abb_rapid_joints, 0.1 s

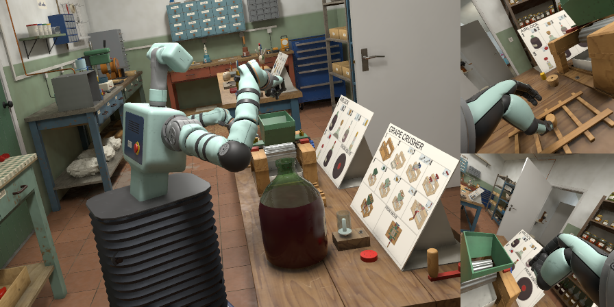R joints 4 82 58 129 122 -84 64, 410 -319 1122, 31 41 -86, 92 8 38, 0, tips 18 37 68, 14 40 105, 5 37 62. L joints 44 64 -29 104 98 -54 26, 555 193 827, -6 -42 -91, -87 47 -16, 42, tips 12 -12 105, 20 -67 105, 5 -66 105. Torso joints 153. Base. Camera -462 -1693 1409, 42 87 -27, 87 -47 -15
T_ROB_R: MoveAbsJ [3.9,82.2,58.2,129.2,122.4,-83.8,64.2], vmax, fine, tool0;
T_ROB_R: g_MoveTo 0.0;
T_ROB_R: Set_thumb [17.9,37.2,67.7];
T_ROB_R: Set_index [14.4,40.1,104.6];
T_ROB_R: Set_middle [4.9,36.9,62.5];
T_ROB_L: MoveAbsJ [44.2,63.7,-29.4,104.3,98.3,-54.4,25.6], vmax, fine, tool0;
T_ROB_L: g_MoveTo 41.9;
T_ROB_L: Set_thumb [12.5,-12.1,104.5];
T_ROB_L: Set_index [19.9,-66.8,105.0];
T_ROB_L: Set_middle [5.4,-66.5,105.1];
Set_torso [153.2];
Set_base [0.0,0.0,0.0];

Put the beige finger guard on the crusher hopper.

T_ROB_R: Set_thumb [17.5,37.4,67.5];
T_ROB_R: Set_index [14.0,40.4,105.0];
T_ROB_R: Set_middle [4.9,36.9,62.4];
T_ROB_L: MoveAbsJ [42.9,61.5,-30.4,103.1,95.6,-52.7,24.1], vmax, fine, tool0;
T_ROB_L: Set_thumb [12.6,-12.5,104.7];
T_ROB_L: Set_index [19.1,-66.6,105.4];
T_ROB_L: Set_middle [5.4,-66.7,105.2];
